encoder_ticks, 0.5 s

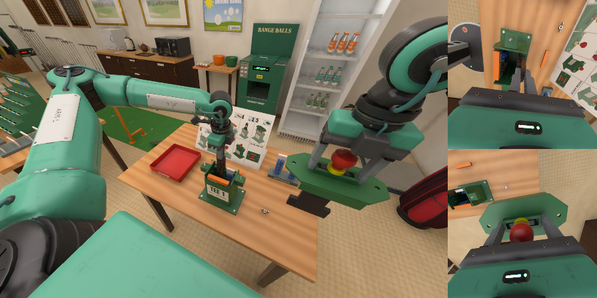R joints 120 34 -89 118 -60 93 -95, 420 -87 395, 0 0 -100, 1 -100 0, 80. L joints 112 51 -111 118 -80 81 -26, 506 232 227, 0 1 -100, 100 1 0, 9. Torso joints 642. Base. Head 26 42. Camera 131 37 640, 67 32 -67, 44 -90 0
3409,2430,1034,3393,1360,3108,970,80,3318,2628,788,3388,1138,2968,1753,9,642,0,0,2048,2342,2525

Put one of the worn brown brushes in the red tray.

3410,2429,1036,3391,1362,3109,969,70,3431,2625,854,3331,1269,3095,1709,0,642,0,0,2048,2342,2525
